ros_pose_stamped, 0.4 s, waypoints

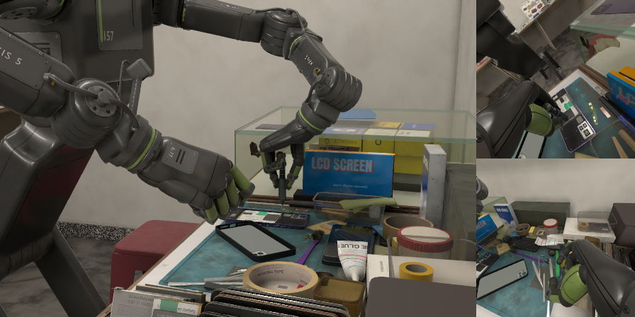R 370 -243 135, 0 65 -76, 100 0 0, 16, tips 17 25 107, 17 69 108, 6 44 74, -10 40 66, -21 39 59. L 384 88 85, -5 8 -100, 99 -12 -6, 1, tips 17 -34 124, 16 -56 126, 6 -45 62, -10 -44 55, -20 -38 54. Base. Camera 609 -901 349, -29 93 -21, 95 30 -1
right_pose: {position: {x: 0.3699, y: -0.2433, z: 0.1352}, orientation: {x: -0.664, y: -0.664, z: -0.244, w: 0.242}}
right_gripper: {position: 0.0160}
right_thumb: {thumb_x: 0.0172, thumb_y: 0.0253, thumb_z: 0.1065}
right_index: {index_x: 0.0172, index_y: 0.0687, index_z: 0.1076}
right_middle: {middle_x: 0.0064, middle_y: 0.0438, middle_z: 0.0740}
right_ring: {ring_x: -0.0096, ring_y: 0.0400, ring_z: 0.0661}
right_little: {little_x: -0.0211, little_y: 0.0390, little_z: 0.0594}
left_pose: {position: {x: 0.3843, y: 0.0881, z: 0.0845}, orientation: {x: -0.747, y: -0.663, z: -0.010, w: 0.046}}
left_gripper: {position: 0.0014}
left_thumb: {thumb_x: 0.0169, thumb_y: -0.0341, thumb_z: 0.1240}
left_index: {index_x: 0.0161, index_y: -0.0558, index_z: 0.1257}
left_middle: {middle_x: 0.0065, middle_y: -0.0453, middle_z: 0.0620}
left_ring: {ring_x: -0.0100, ring_y: -0.0437, ring_z: 0.0554}
left_little: {little_x: -0.0204, little_y: -0.0383, little_z: 0.0544}
base: {forward: 0.0000, left: 0.0000, turn_left: 0.000}

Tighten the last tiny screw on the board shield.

right_pose: {position: {x: 0.3697, y: -0.2433, z: 0.1354}, orientation: {x: -0.666, y: -0.662, z: -0.241, w: 0.244}}
right_gripper: {position: 0.0163}
right_thumb: {thumb_x: 0.0174, thumb_y: 0.0247, thumb_z: 0.1066}
right_index: {index_x: 0.0174, index_y: 0.0692, index_z: 0.1077}
right_middle: {middle_x: 0.0064, middle_y: 0.0446, middle_z: 0.0727}
right_little: {little_x: -0.0214, little_y: 0.0395, little_z: 0.0590}
left_pose: {position: {x: 0.3832, y: 0.0882, z: 0.0816}, orientation: {x: -0.854, y: -0.518, z: -0.018, w: 0.044}}
left_gripper: {position: 0.0000}
left_thumb: {thumb_x: 0.0181, thumb_y: -0.0521, thumb_z: 0.1180}
left_index: {index_x: 0.0201, index_y: -0.0365, index_z: 0.1175}
left_ring: {ring_x: -0.0102, ring_y: -0.0438, ring_z: 0.0552}
left_little: {little_x: -0.0198, little_y: -0.0383, little_z: 0.0545}
base: {forward: 0.0002, left: 0.0000, turn_left: 0.000}
